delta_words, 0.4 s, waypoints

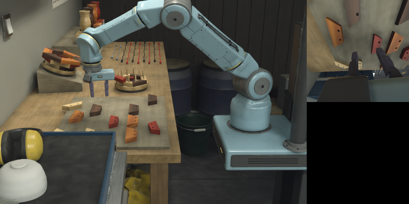R -221 482 1424, 1 100 0, 99 -1 17, 41. Camera 603, 0 34 94, 100 0 0

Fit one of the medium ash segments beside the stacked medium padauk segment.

R left 18 down 41 near 147 cw 9
